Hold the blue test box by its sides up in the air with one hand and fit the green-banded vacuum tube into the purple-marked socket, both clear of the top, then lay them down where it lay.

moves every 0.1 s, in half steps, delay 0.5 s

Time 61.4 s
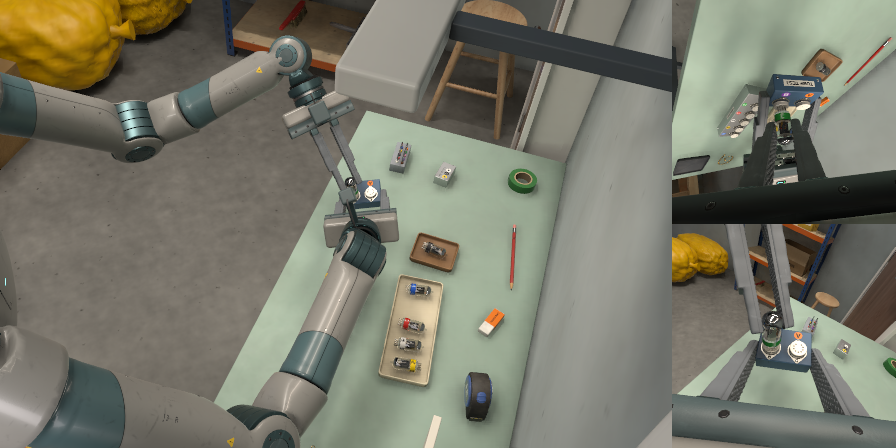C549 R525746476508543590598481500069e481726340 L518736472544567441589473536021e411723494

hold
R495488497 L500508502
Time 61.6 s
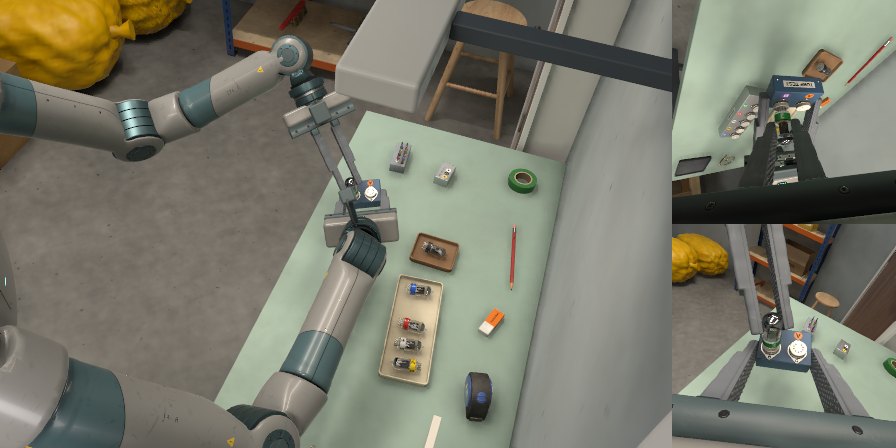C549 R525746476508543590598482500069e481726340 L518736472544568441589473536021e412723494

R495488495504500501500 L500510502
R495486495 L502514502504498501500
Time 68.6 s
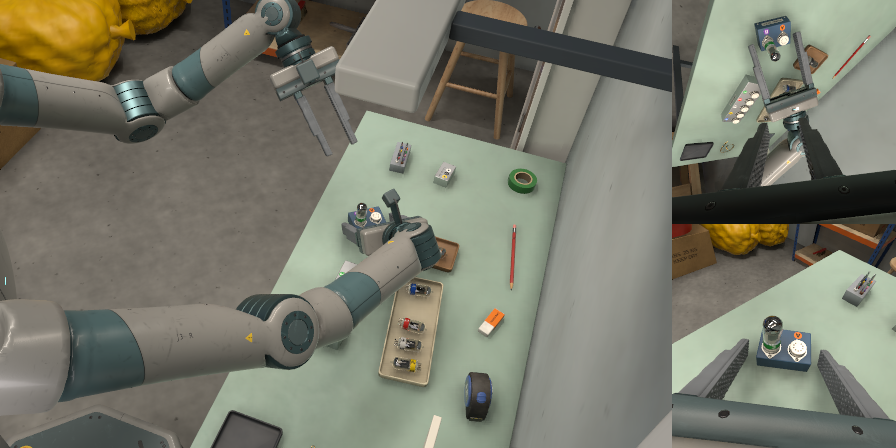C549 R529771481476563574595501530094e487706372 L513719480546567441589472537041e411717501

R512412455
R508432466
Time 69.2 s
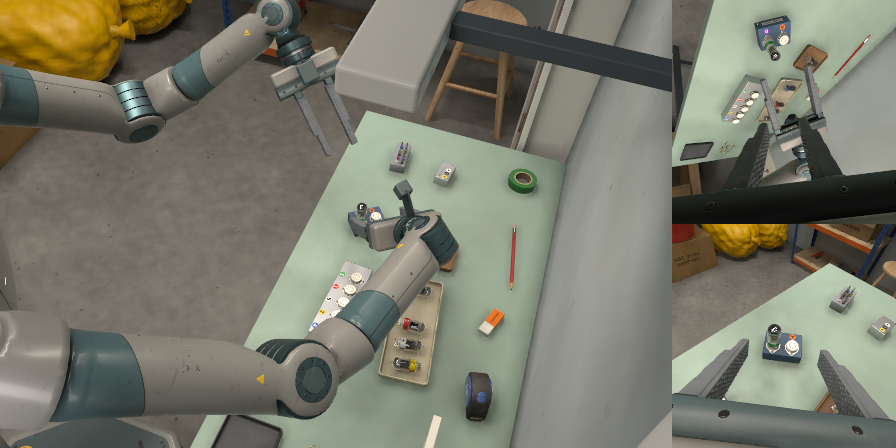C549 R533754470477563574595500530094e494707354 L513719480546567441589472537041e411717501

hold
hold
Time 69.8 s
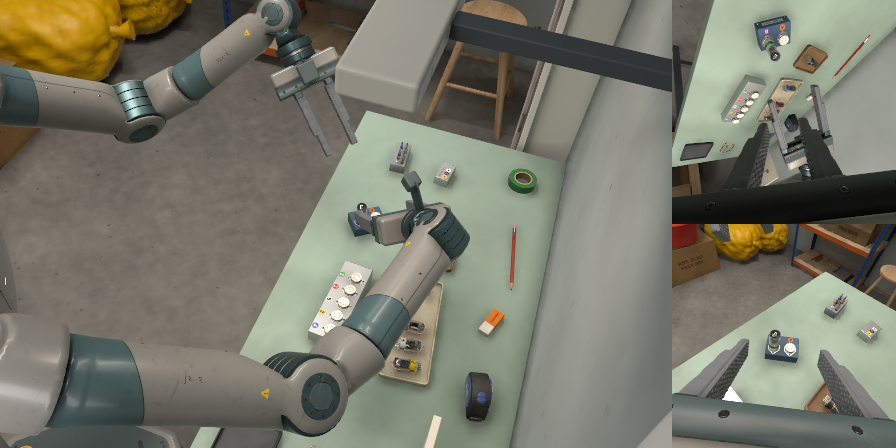C549 R534745466476563574595501530094e496705349 L513719480546567441589472537041e411717501

hold
hold
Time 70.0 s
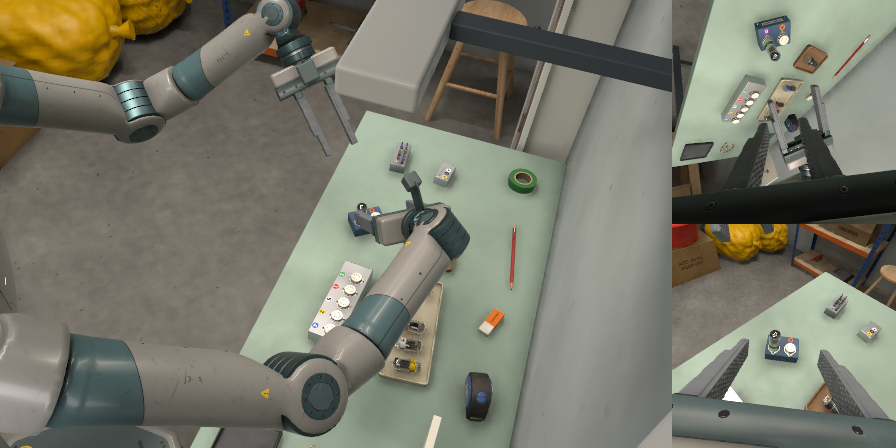C549 R534745466476563574595501530094e496705349 L513719480546567441589472537041e411717501

hold
hold
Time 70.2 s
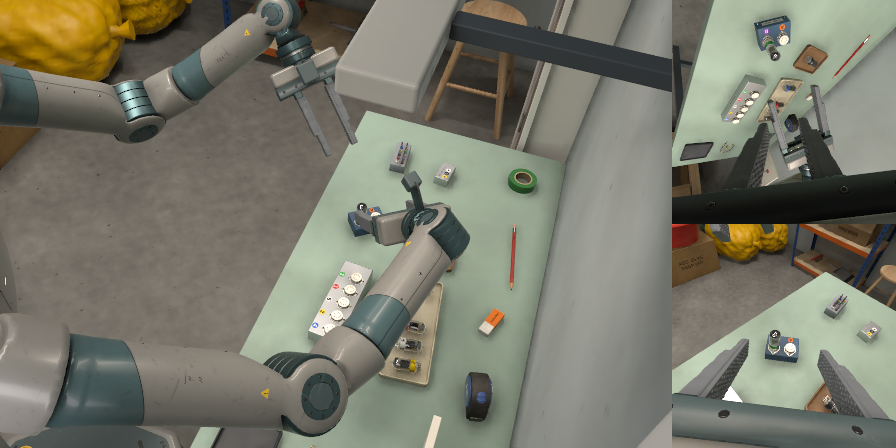C549 R534745466476563574595501530094e496705349 L513719480546567441589472537041e411717501

hold
hold
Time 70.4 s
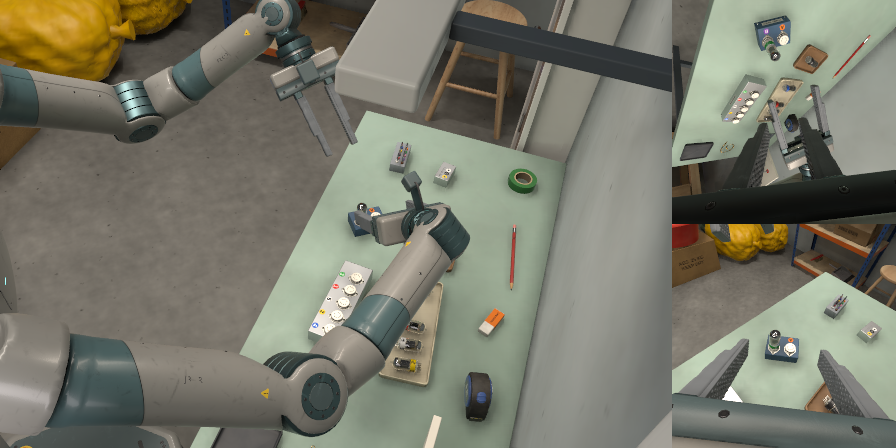C549 R534745466476563574595501530094e496705349 L513719480546567441589472537041e411717501

done
